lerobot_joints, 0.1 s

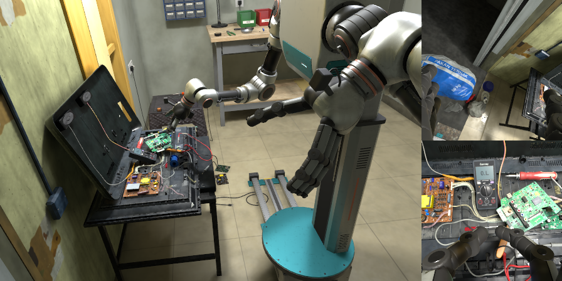R joints 8 17 -26 103 -2 -70 122, 607 -271 213, 62 -4 -78, -3 -100 3, 8, tips 0 -14 145, 23 103 129, 0 12 147, -23 103 129. L joints -28 50 75 123 -98 90 -71, 373 560 588, 75 -2 -66, 26 -91 33, 126, tips 0 76 145, 23 -74 147, 0 -74 147, -23 -74 147. Torso joints 754. Base. Camera 509 953 855, -6 -86 -51, -99 12 -7
{"right_j1.pos": 7.5, "right_j2.pos": 17.1, "right_j3.pos": -26.0, "right_j4.pos": 103.3, "right_j5.pos": -2.0, "right_j6.pos": -69.7, "right_j7.pos": 122.0, "right_grip.pos": 6, "right_thumb_x.pos": 0.0, "right_thumb_y.pos": -13.9, "right_thumb_z.pos": 144.8, "right_index_x.pos": 23.0, "right_index_y.pos": 102.8, "right_index_z.pos": 129.1, "right_middle_x.pos": 0.0, "right_middle_y.pos": 11.9, "right_middle_z.pos": 146.7, "right_ring_x.pos": -23.0, "right_ring_y.pos": 102.7, "right_ring_z.pos": 129.1, "left_j1.pos": -28.4, "left_j2.pos": 50.4, "left_j3.pos": 74.7, "left_j4.pos": 122.9, "left_j5.pos": -98.3, "left_j6.pos": 90.0, "left_j7.pos": -70.8, "left_grip.pos": 100, "left_thumb_x.pos": 0.0, "left_thumb_y.pos": 75.8, "left_thumb_z.pos": 144.9, "left_index_x.pos": 23.0, "left_index_y.pos": -74.1, "left_index_z.pos": 146.5, "left_middle_x.pos": 0.0, "left_middle_y.pos": -74.1, "left_middle_z.pos": 146.5, "left_ring_x.pos": -23.0, "left_ring_y.pos": -74.1, "left_ring_z.pos": 146.5, "t1.pos": 753.5, "forward.pos": 0.0, "left.pos": 0.0, "turn_left.pos": 0.0}

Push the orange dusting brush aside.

{"right_j1.pos": 8.6, "right_j2.pos": 16.9, "right_j3.pos": -28.0, "right_j4.pos": 101.1, "right_j5.pos": -2.7, "right_j6.pos": -75.2, "right_j7.pos": 120.3, "right_grip.pos": 6, "right_thumb_x.pos": 0.0, "right_thumb_y.pos": -13.8, "right_thumb_z.pos": 144.6, "right_index_x.pos": 23.0, "right_index_y.pos": 102.5, "right_index_z.pos": 129.4, "right_middle_x.pos": 0.0, "right_middle_y.pos": 12.2, "right_middle_z.pos": 146.5, "right_ring_x.pos": -23.0, "right_ring_y.pos": 102.5, "right_ring_z.pos": 129.4, "left_j1.pos": -28.4, "left_j2.pos": 50.4, "left_j3.pos": 74.7, "left_j4.pos": 122.9, "left_j5.pos": -98.3, "left_j6.pos": 90.0, "left_j7.pos": -70.8, "left_grip.pos": 100, "left_thumb_x.pos": 0.0, "left_thumb_y.pos": 75.8, "left_thumb_z.pos": 144.9, "left_index_x.pos": 23.0, "left_index_y.pos": -74.1, "left_index_z.pos": 146.5, "left_middle_x.pos": 0.0, "left_middle_y.pos": -74.1, "left_middle_z.pos": 146.5, "left_ring_x.pos": -23.0, "left_ring_y.pos": -74.1, "left_ring_z.pos": 146.5, "t1.pos": 753.5, "forward.pos": 0.0, "left.pos": 0.2, "turn_left.pos": 0.0}
